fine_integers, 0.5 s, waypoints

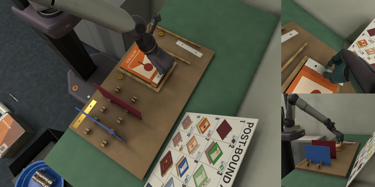R 620 41 82, 0 7 -100, 100 0 0, 0, tips 15 37 125, 16 60 126, 7 45 64, -10 42 57, -22 42 52. Base. Camera 741 -293 702, -21 27 -94, 84 53 -4
62040,4060,8211,-21892,-21780,-717,17,1528,3748,12494,1617,6040,12593,660,4490,6431,-996,4203,5710,-2204,4164,5207,0,0,0

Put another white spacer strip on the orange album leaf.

61919,3973,6583,-21736,-21642,-1116,0,1615,4667,12208,1733,5103,12297,658,4488,6417,-1001,4215,5682,-2144,4080,5277,1,11,2
